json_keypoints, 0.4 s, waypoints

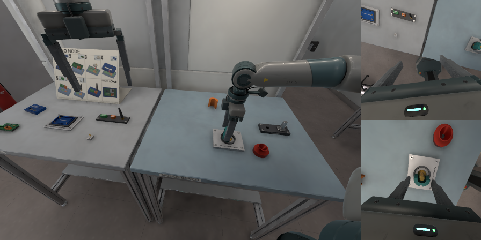R 514 -325 58, 0 0 -100, -92 38 0, 72. L 555 96 321, 0 0 -100, 0 -100 0, 128. Camera 137 -22 518, 72 -18 -67, -25 -97 0
{"right": {"points": [514.0, -325.1, 178.2, 556.8, -342.2, 58.3, 472.0, -307.2, 58.1]}, "left": {"points": [554.8, 95.5, 441.4, 554.6, 21.7, 321.2, 554.4, 169.7, 321.5]}}

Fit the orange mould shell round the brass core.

{"right": {"points": [567.1, -336.5, 230.3, 612.4, -344.0, 110.3, 521.8, -329.6, 110.3]}, "left": {"points": [554.2, 96.0, 441.5, 554.2, 22.0, 321.5, 553.8, 170.0, 321.6]}}
